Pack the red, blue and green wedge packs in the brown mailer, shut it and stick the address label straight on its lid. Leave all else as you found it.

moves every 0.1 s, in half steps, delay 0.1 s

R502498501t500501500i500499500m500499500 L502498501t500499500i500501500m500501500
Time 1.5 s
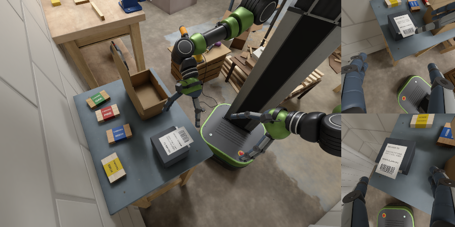C558 R512633331474576441420518558126t500425646i512574647m488574647e585575417 L558621304438579502498497600126t500575645i512426647m488426647e660574341

R499494506503496504500t500509500i500491500m500491500 L501498489500494500500t500491500i500509500m500509500
R498486514508492506500t500512500i500488500m500488500 L497500472499484497500t500488500i500512500m500512500
R493486525515484511500t500511499i500489499m500489499 L495502449500474496500t500489500i500511500m500511500
R490494535519476516500t500510499i500490499m500490499 L493508430501464494500t500489500i500511500m500511500
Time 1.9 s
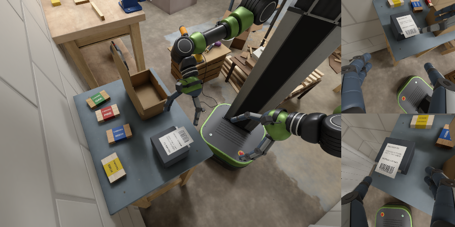C558 R511632332474577442418515556111t500435646i512563647m488563647e585575417 L558622302439579499494497600112t500565646i512436647m488436647e660574340

R487504542524470520500t500511500i500489500m500489500 L490510413502458492500t500489500i500511500m500511500
R485510546526468521500t500512500i500488500m500488500 L486510403500456491500t500492500i500505500m500505500
R485512546527468523500t500512500i500488500m500488500 L482510397500454491500t500497500i500502500m500502500
R484510548528468524500t500512500i500488500m500488500 L481508394500454491500t500498500i500503500m500503500
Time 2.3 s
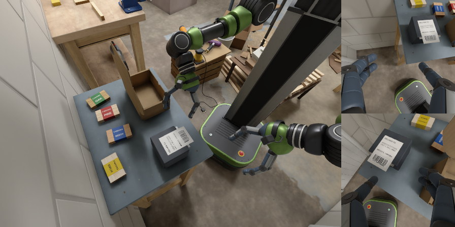C558 R509633339475581448410499543084t500449645i512550647m488550647e583575416 L556623288444582486472497596090t500554646i512446647m488446647e657573337

R483510550528466524500t500512500i500488500m500488500 L483508404499458493500t500497500i500502500m500502500
R485506551528466524500t500512500i500488500m500488500 L488506417499464493500t500492500i500506500m500506500
R485506551529466522500t500512500i500488500m500488500 L492504441498474495500t500499500i500501500m500501500
R485504551529468522500t500512500i500488500m500488500 L497500468499484497500t500494500i500506500m500506500
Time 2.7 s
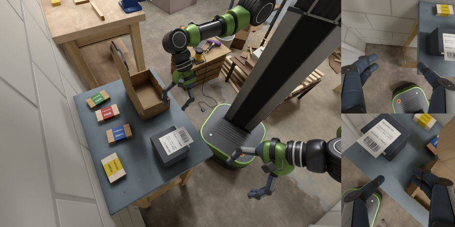C558 R506635346472585455405481524055t500463646i512535647m488535647e581575415 L554625272452584475451498587082t500549646i512450647m488450647e652571331

R483502551528468524500t500512500i500488500m500488500 Lt500502500i500500499m500500499
R483502551527468523500t500502500i500499500m500499500
R484500552527468523500t500505499i500496499m500496499 Li500498500m500498500
R485498551529468522500t500504500i500496500m500496500 L502498501
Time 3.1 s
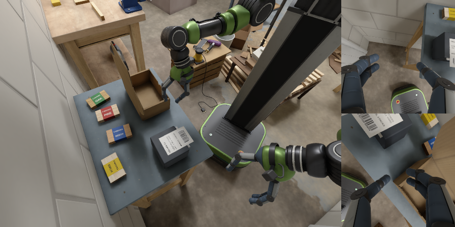C558 R503636355468587463406467503035t500474646i512526647m488526647e581575415 L553625269454585472447499585082t500550646i512451646m488451646e650570330

R483496550528468524500t500504499i500497499m500497499
R485494551529468522500t500508498i500494499m500494499
R485496551528468524500t500501500i500499500m500499500
R486496549528468524500t500504499i500497500m500497500
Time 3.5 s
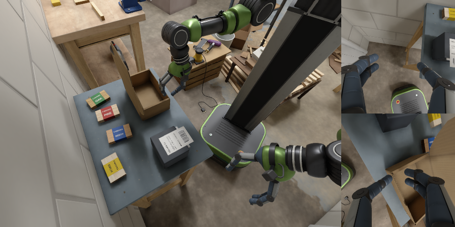C558 R500635363463588470412456480023t500481644i512521646m488521646e582575416 L553625269454584472447499585083t500550646i512450647m488450647e650570330

R489504543526472521500t500497501i500502501m500502501
R490512535521476516500t500503500i500497500m500497500
R495514524515484511500t500498501i500501500m500501500
R498510514t500504499i500496499m500496499
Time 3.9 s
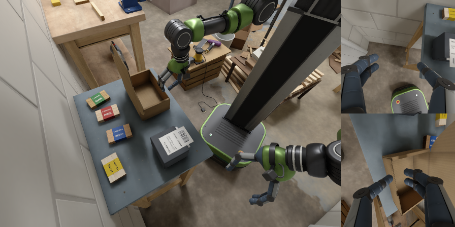C558 R497636369457587475422451461022t500481645i512520646m488520646e584575417 L553625269454584472447499585083t500550646i512450647m488450647e650570330

Rt500498501i500500501m500500501
hold
hold
hold
hold
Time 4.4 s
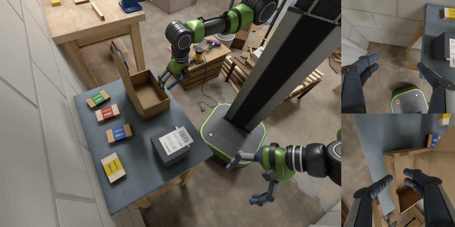C558 R497637371456587476424450458023t500479646i512520647m488520647e584575417 L553625269454584472447499585083t500550646i512450647m488450647e650570330

hold
hold
R504498502 L504498502
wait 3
R502502501
R499518502
R497536501t500505500i500495500m500495500
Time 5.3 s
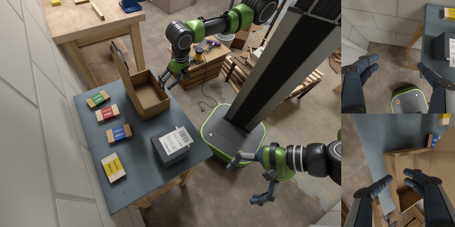C558 R497637371456587476424450458023t500479646i512520647m488520647e585575417 L554625269454584472447499585083t500550646i512450647m488450647e650571330

R495548502i500494500m500494500
R495548502t500505500i500494500m500494500
R496534503t500505500i500494500m500494500
R499518502t500505500i500494500m500494500
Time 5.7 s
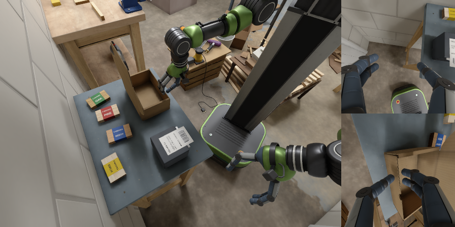C558 R496644371456587476424450458014t500484646i512515647m488515647e583575416 L554625269454584472447499585083t500550646i512450647m488450647e650571330

Rt500505500i500494500m500494500
Rt500505500i500493499m500493499
Rt500505500i500494499m500494499
Rt500503498i500496498m500496498
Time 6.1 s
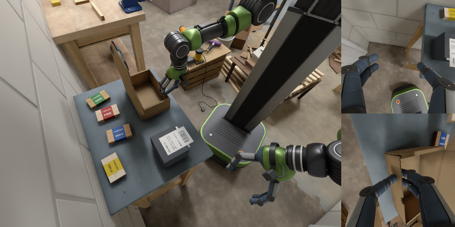C558 R496646371456587476424450458002t500490646i512508647m488509648e583575416 L554625269454584472447499585083t500550646i512450647m488450647e650571330

Rt500508495i500493496m500493496
R505500498t500513493i500489495m500489495
R516498490t500514493i500489495m500489495
R529498480t500513494
R541498473
R546498468
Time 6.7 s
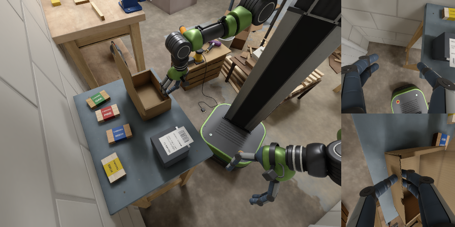C558 R498647370456587476424450458000t500491644i512507647m488507647e584575417 L553625269454584472447499585083t500550646i512450647m488450647e650571330

R548498467
R548498467
R548498467
R548498467
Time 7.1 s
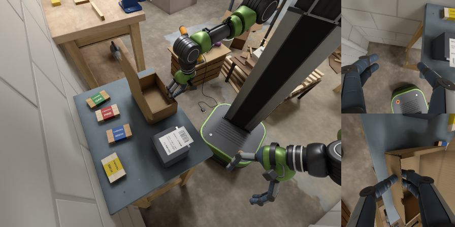C558 R505647364456587477424450458000t500491644i512507647m488507647e586575419 L554625269454584472447499585083t500550646i512450647m488450647e650571330

R546498468
R539498472t500509496i500492496m500492496
R529498480t500503499i500497499m500497499
Rt500499500i500501500m500501500
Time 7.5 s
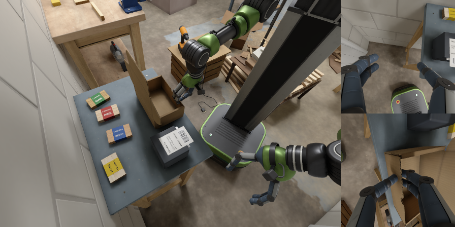C558 R512646359456587477424450458000t500491644i512507647m488507647e588574421 L554625269454584472447499585083t500550646i512450647m488450647e650571330

Rt500498500i500502500m500502500
Rt500497500i500503500m500503500
Rt500496500i500504500m500504500
Rt500488500i500513500m500513500
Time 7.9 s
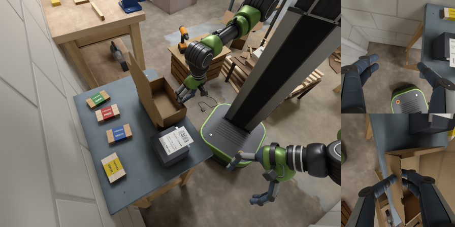C558 R514646358456587476424450458004t500488645i512510647m488510647e588574421 L554625269454584472447499585083t500550646i512450647m488450647e650571330

Rt500480501i500520500m500520500
Rt500475501i500525500m500525500
Rt500473500i500527499m500527499
Rt500480499i500521499m500521499
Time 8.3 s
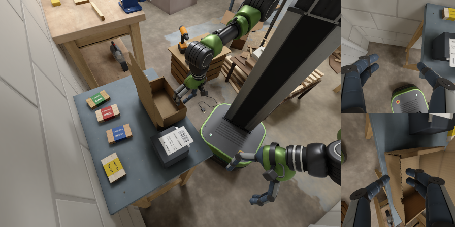C558 R514646358456587476424450458042t500469646i512528647m488528647e588574421 L554625269454584472447499585083t500550646i512450647m488450647e650571330

Rt500489499
Ri500506500m500506500
hold
hold
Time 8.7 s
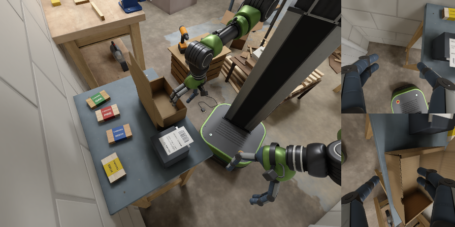C558 R514646358456587476424450458082t500450645i512549647m488549647e588574421 L554625269454584472447499585083t500550646i512450647m488450647e650571330

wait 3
R502496501
R505476503
R509456504
R519444502501502503500
R531444499502504505500
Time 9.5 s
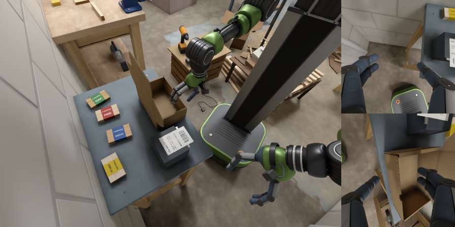C558 R515643358456587476424450458082t500450645i512549647m488549647e589574422 L553625269454584472447499585083t500550646i512450647m488450647e650571330

R550452492503508508500
R567460489501510512500
R576466502496510514500
R579468524489510515500
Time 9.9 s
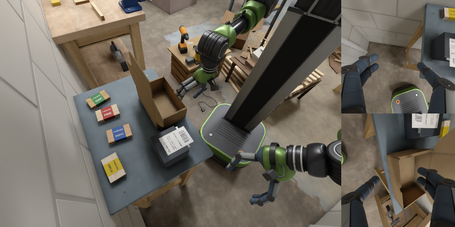C558 R522635357451585479425447461082t500450645i512549647m488549647e592574427 L554625269454584472447499585083t500550646i512450647m488450647e650571330

R574470539484508515500
R566470544482506511500
R545478532
hold
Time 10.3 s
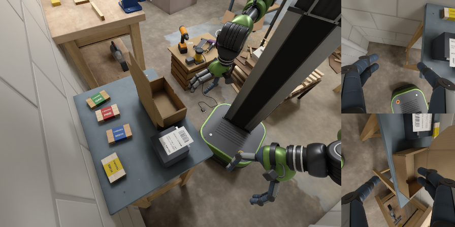C558 R534630363444579475427439469082t500450645i512549647m488549647e599570441 L554625269454584472447499585083t500550646i512450647m488450647e650571330

R509496504496500503500
hold
hold
hold
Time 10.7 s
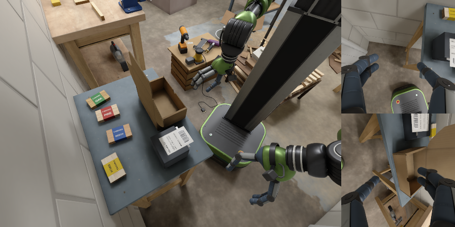C558 R535629364443578474428437470082t500450645i512549647m488549647e601568445 L553625269454585472447499585083t500550646i512450647m488450647e650570330

B503498496
R501498503 B510492486
B520483470
B530474455
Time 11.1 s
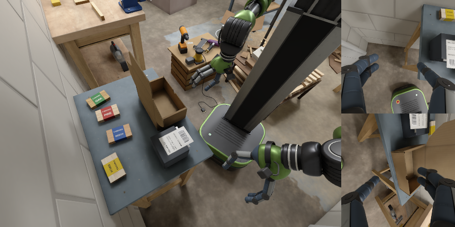C558 R533629366442577475428437472082t500450645i512549647m488549647e600568446 L548624271453584474449499586083t500550646i512450647m488450647e647570329

B539467443
B544462435
B547459430
B547459430
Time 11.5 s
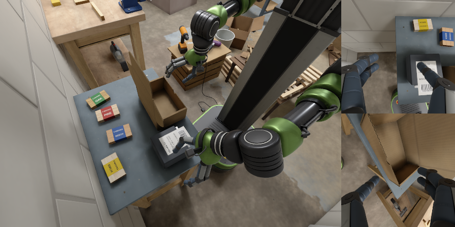C558 R505629380439578486424437485082t500450645i512549647m488549647e589568447 L504625284450584482465499594083t500550646i512450647m488450647e616570325

B544462434
B538466441
B531472451
B523480465
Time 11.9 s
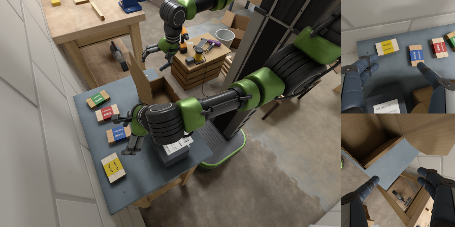C558 R480629402437578497422437500082t500450645i512549647m488549647e575568452 L461625308447585492483499599083t500550646i512450647m488450647e578571326

B513490481
hold
hold
hold
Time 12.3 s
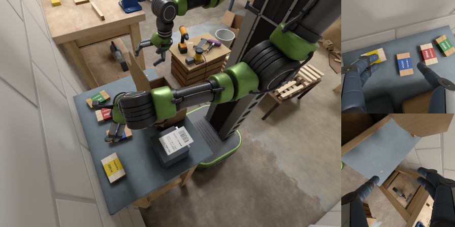C558 R475629409437578500422437504082t500450645i512549647m488549647e570568455 L451625316447585494488499599083t500550646i512450647m488450647e565571329

hold
hold
hold
hold
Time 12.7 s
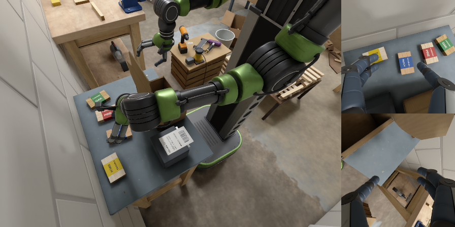C558 R476629408437578500422437504082t500450645i512549647m488549647e570568454 L452625315447584494488499599083t500550646i512450647m488450647e565570329

hold
R507496499500500500500
hold
hold
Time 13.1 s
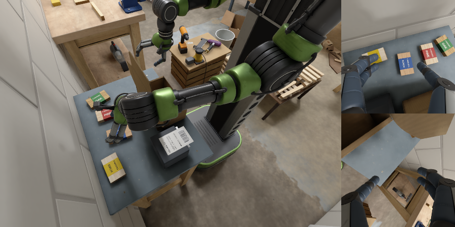C558 R475629408437578500422437504082t500450645i512549647m488549647e570568454 L451625315447584494488499599083t500550646i512450647m488450647e565571329

R500500500
hold
R497498501
R480484495497506496500 L502498505501496498500
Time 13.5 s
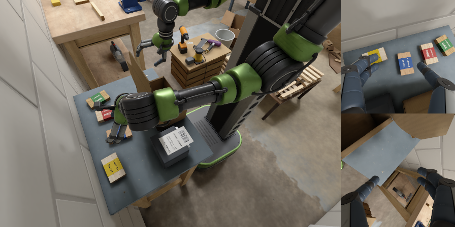C558 R475629408437578500422437504082t500450645i512549647m488549647e570568454 L451625315447584494488499599083t500550646i512450647m488450647e565570329

R455472488494514493500 L502500510500494496500
R416472481491524487500 L500522520502486492500
R385480477486532482500 L496548527502480486500
R366492484482536483500 L491570538504476482500
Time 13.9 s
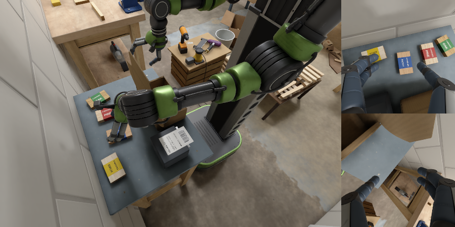C558 R467626406441581503420441512082t500450645i512549647m488549647e564570449 L452627317450586492483499599083t500550646i512450647m488450647e565570329

R363502496476540485500 L490576544504474482500
R373514512470538488500 L492568545504474482500
R389524521466536493500 L498558543503476484500
R406530513460530495500 L498552532501484487500
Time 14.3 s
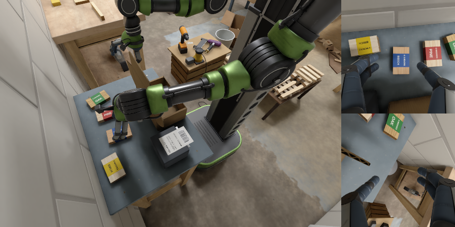C558 R446627405449586503420452536082t500450645i512549647m488549647e544575437 L450639323460591488469499595083t500550646i512450647m488450647e561569331

R418532495457526493500 L500548520501490494500
R427532468455522492500 L498536508
R432530442453520491500 L499520502
R438530420453520491500
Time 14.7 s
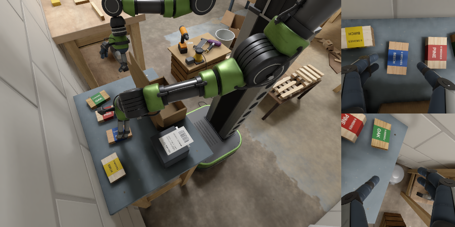C558 R432633403453588490425466557082t500450645i512549647m488549647e532574434 L449646326465593486464500593083t500550646i512450647m488450647e557568332

R441532404453518491500
R444538392453518491500 L503498499500500500500
R448544390456516490500
R456550405464514492500
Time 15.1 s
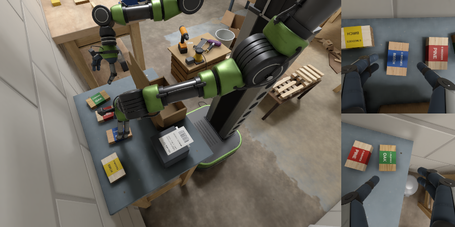C558 R422639387456585472431487571082t500450645i512549647m488549647e520573432 L449646326465593486463500593083t500550646i512450647m488450647e556568332

R466550427474510494500
R481538456
hold
hold
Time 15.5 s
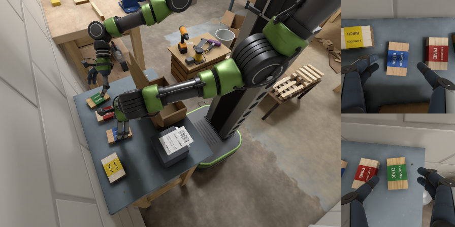C558 R416646376457583463435500576082t500450645i512549647m488549647e509569428 L449646326465593486463500593083t500550646i512450647m488450647e556568332

hold
hold
hold
R496520494t500503500i500499500m500499500 L498520499i500501500m500501500
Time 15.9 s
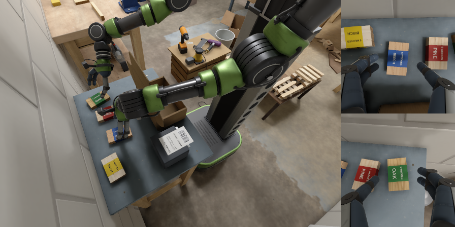C558 R417646375457582463435500576082t500450645i512549647m488549647e508569428 L449646326465593486463500593083t500550646i512450647m488450647e556568332

R492540489t500508500i500495500m500495500 L495542497t500495500i500504500m500504500
R488552488t500503500i500498500m500498500 L493556497t500498500i500503500m500503500
R487554490t500508500i500494500m500494500 L491556496t500497500i500503500m500503500
R489548490t500504500i500497500m500497500 L493552497t500492499i500507500m500507500
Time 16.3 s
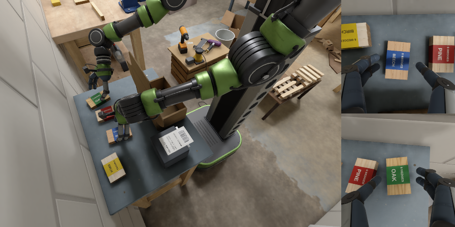C558 R415653374457582463435500576074t500455645i512547647m488547647e503567426 L448653326465593486463500593078t500548646i512453647m488453647e553566331

R493542492t500511500i500489500m500489500 L495544496t500493500i500507500m500507500
R498528495t500505500i500488500m500488500 L499528497t500488500i500512500m500512500
Rt500501500i500493500m500494500 L501514498t500497500i500502500m500502500
Rt500505500i500500499m500499500 Lt500491498i500507499m500507499
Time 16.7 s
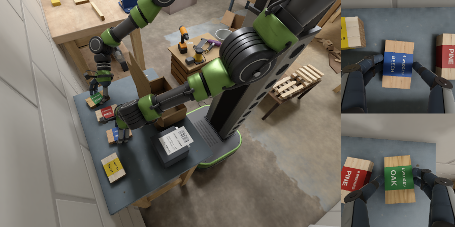C558 R413659373457582463435500576058t500462645i512537647m488538647e494562424 L447660325465593486463500593059t500538646i512462647m488462647e546563330

Rt500513498i500496499m500496499 Lt500485497i500511499m500511499
Rt500517497i500492499m500492499 Lt500484496i500513498m500513498
R504498500i500491499m500490499 L502496501t500483497i500514498m500515498
R504482502t500517496i500486498m500485498 L504482502i500515498
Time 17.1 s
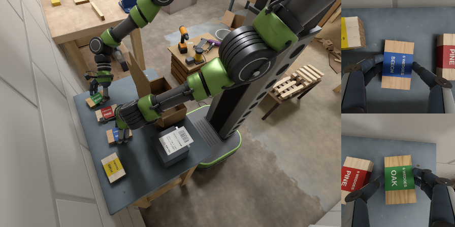C558 R413659372456582463435499576056t500465645i512538646m488538646e493562424 L447660325465593486463500593056t500536645i512463646m488463646e545562329

R505462503498500499500 L504462502
R512436508 L507436503
R520420514t500515497i500491499m500483497 L515418505
R526418519 L522416506
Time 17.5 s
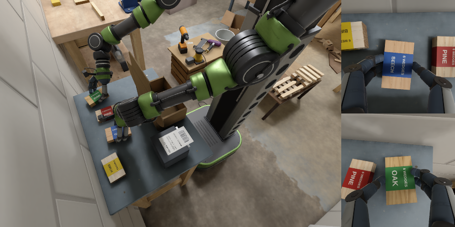C558 R414654373457582462435500576053t500467645i512534646m488539647e499565425 L447654325465593486464500593056t500536645i512463647m488463646e549565330

R526430519 L522426506
R520452514 L516452503
hold
hold
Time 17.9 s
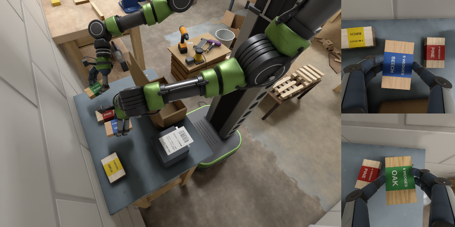C558 R418643376457582462435500576052t500467645i512534646m488539647e509569428 L450643327465593486463500593056t500536645i512463647m488463646e558568332

hold
hold
L504496500
hold
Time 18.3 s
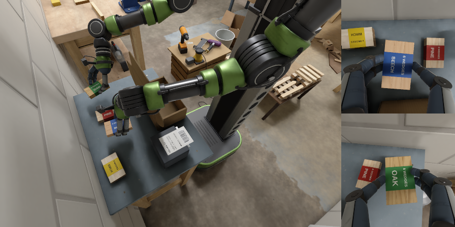C558 R417643376457582462435500576052t500467645i512534646m488539647e510570429 L450643326465593486463500593056t500536645i512463647m488463646e558569332

hold
L512468493
L522438482503500499500
L537406462504500500500
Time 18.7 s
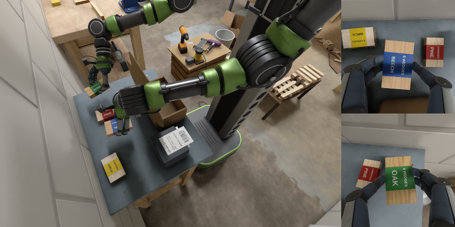C558 R417643376457582462435500576052t500467645i512534646m488539647e510570429 L450641326465593486463500593056t500536645i512463647m488463646e559569332

L553390448507500499500
L567386436509500500500
L577388434509500500500
L589394438507500499500
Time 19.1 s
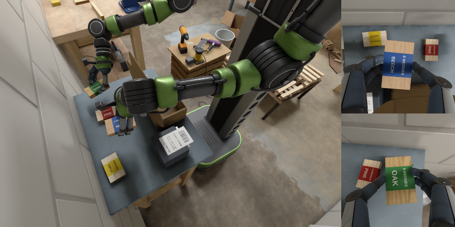C558 R417643376457582462435500576052t500467645i512534646m488539647e510570429 L459624318465593490464496593056t500536645i512463647m488463646e567571331

L601400445505500498500
L614410458
L625420474
L634434496498498499500
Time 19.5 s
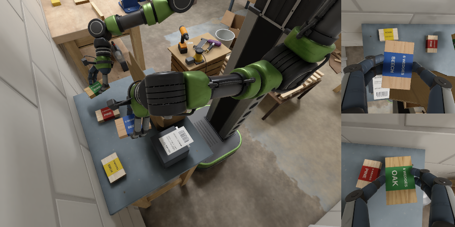C558 R417643376457582462435500576052t500467645i512534646m488539647e510570429 L474608310465593493464493593056t500536645i512463647m488463646e577573332

L637446518496498498500
L632462548496496500500
L622476574496496500500
L598500597496496500500
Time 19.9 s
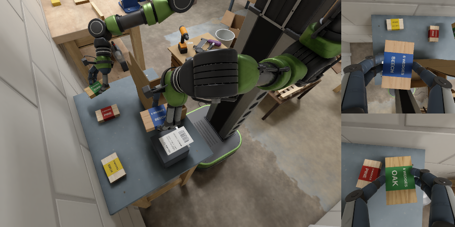C558 R418643376457582462435500576052t500467645i512534646m488539647e510570429 L495600314465593491462495592056t500536645i512463647m488463646e593575338

L574524612496496500500
L540552618496496500500
L514574617496494500500
L491592609498494499500
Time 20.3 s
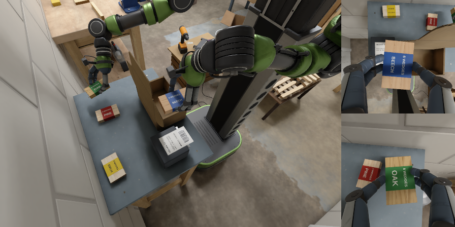C558 R418643376457582462435500576052t500467645i512534646m488539647e510570429 L506604331466593487460498592056t500536645i512463647m488463646e612572344

L478604600497492501500
L467612590
L461618583499494502500
L456622576499494502500
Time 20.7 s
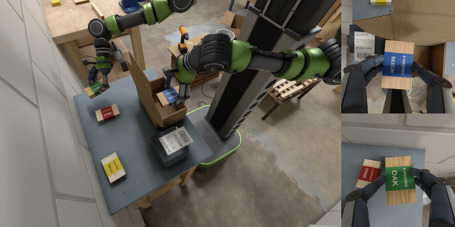C558 R417643376457582462435500576052t500467645i512534646m488539647e510570429 L502621347467593484456500590056t500536645i512463647m488463646e615572338

L454626569500494500500
L456628561500494500500
L458626551500494500500
L467608538
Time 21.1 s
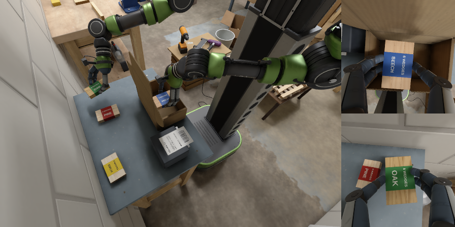C558 R418643376457582462435500576052t500467645i512534646m488539647e510570429 L495641357467593482453501588056t500536645i512463647m488463646e606574335

L476588524
L485566513
L493550506t500488498i500511498m500510498
L497530501t500496500i500504500m500504500
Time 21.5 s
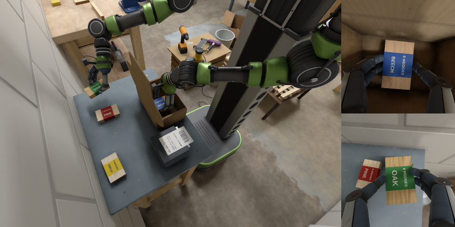C558 R417643376457582462435500576052t500467645i512534646m488539647e510570429 L490656361468593482452501588056t500536645i512463647m488463646e597575336

Lt500501500i500499500m500499500
L500504500t500502500i500498500m500498500
Lt500503500i500497500m500497500
Lt500504500i500496500m500496500
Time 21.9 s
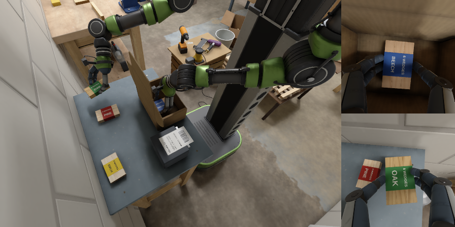C558 R418643376457582462435500576052t500467645i512534646m488539647e510570429 L490659361467593482452500588060t500539645i512461647m488461646e595575337

Lt500508500i500492500m500492500
Li500494500m500494500
hold
hold
